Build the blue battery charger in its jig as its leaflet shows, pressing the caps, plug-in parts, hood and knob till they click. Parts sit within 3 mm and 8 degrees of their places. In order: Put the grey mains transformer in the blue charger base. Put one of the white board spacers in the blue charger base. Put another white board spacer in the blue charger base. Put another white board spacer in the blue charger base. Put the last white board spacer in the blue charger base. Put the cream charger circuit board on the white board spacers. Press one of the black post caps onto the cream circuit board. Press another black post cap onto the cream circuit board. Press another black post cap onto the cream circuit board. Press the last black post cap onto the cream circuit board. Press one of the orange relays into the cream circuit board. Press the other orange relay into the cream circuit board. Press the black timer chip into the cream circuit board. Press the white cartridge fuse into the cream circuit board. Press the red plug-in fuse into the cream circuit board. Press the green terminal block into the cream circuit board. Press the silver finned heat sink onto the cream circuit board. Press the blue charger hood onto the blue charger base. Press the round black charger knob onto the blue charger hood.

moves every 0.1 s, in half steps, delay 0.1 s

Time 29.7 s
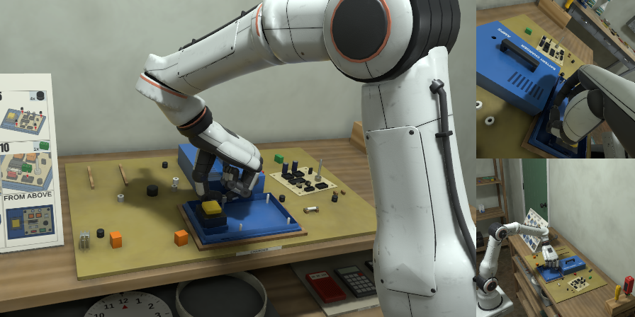C524 R508618454499600501594501535000t525552654i526580656m509564589r486561580l469559572e542515363

R503510499
R503508499
R501508498
R501506498
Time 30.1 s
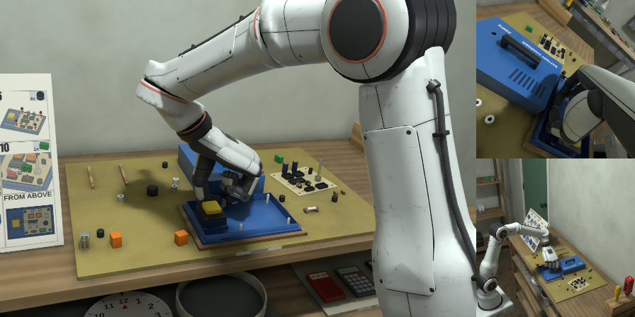C524 R509620454499600501594501535000t525552654i526580656m509564589r486561580l469559572e541515364

hold
R502500501
hold
hold
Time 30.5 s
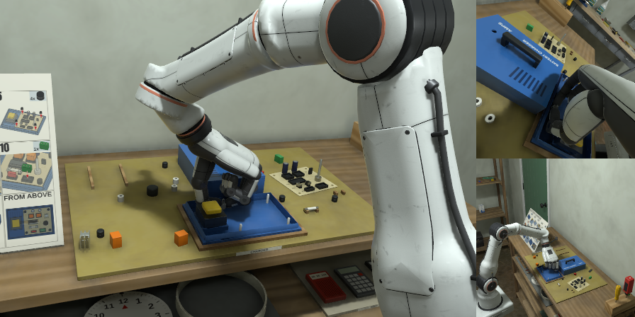C524 R509621454499600501594501535000t525552654i526580656m509564589r486561580l469559572e541515364

Rt500503499i500497499
Rt500501500i500499500
R501496498t500499500i500501500
R501494498t500498500i500502500
R503492499t500498500i500502500
R502490501t500497500i499503500
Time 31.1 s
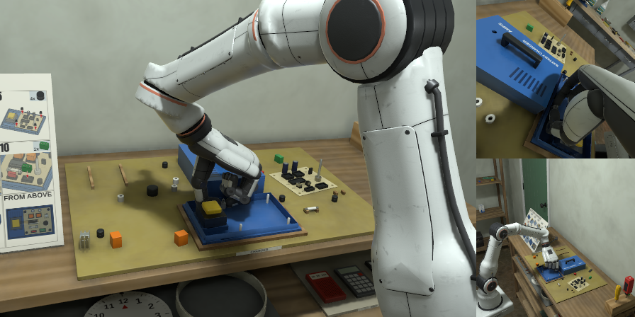C524 R509620454499600501594501535002t524550654i526583657m509564589r486561580l469559572e541515364

R502478501500498500500i499503500m500500502r500499501l500499501
R500464500500492500500t500498500i500503500m500499508r500500505l500498505
R494446498500482500500m500499508r500498505l500498504
R484438498500474500500i500501500m500500509r500498510l501498507
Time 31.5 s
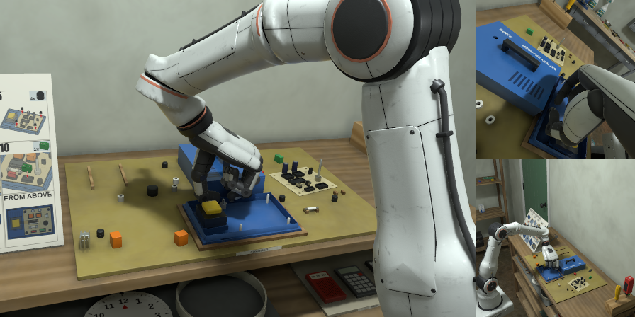C524 R508615454499600501592501540006t524547654i525586657m509563594r486560583l469558575e544513361

R452448501500464500500m499500508r500498507l501500505
R422466502500456500500m500498505r500499506l501500504
R407482503500452500500m500500503r500500503l500500502
R402492503500450500500m500500502l500500502
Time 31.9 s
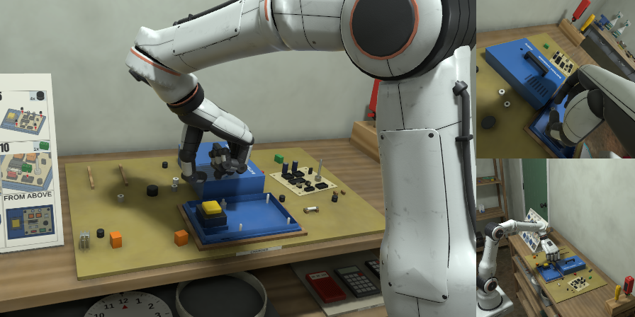C524 R496605455499600500577501564006t524547654i525587657m509561603r486557592l469557581e543513358

R402498503500450500500r500500502l500500502
R402500503501448503500l501499502
R402504503501450503500m500500501
R407512503501454503500
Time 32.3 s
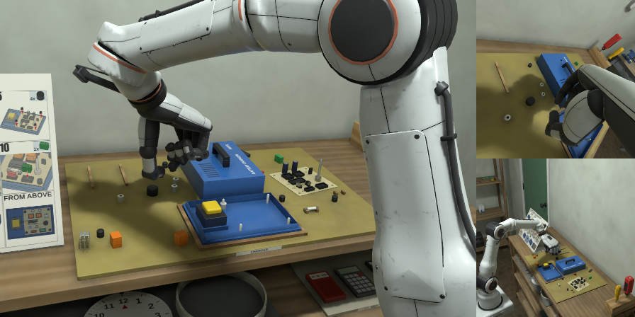C524 R474605456501600499547500588006t524547654i525587657m509562605r486557594l470556584e538514359

R422528502500458504500
R446542501500466504500
R472544500500476504500
R492538499500484504500
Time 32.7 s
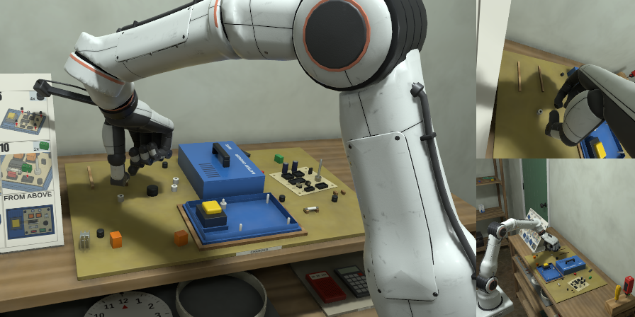C524 R459612456502600499520501598006t524547654i525587657m509561605r486557594l470556584e533517361

R503520499
R503506499
hold
hold
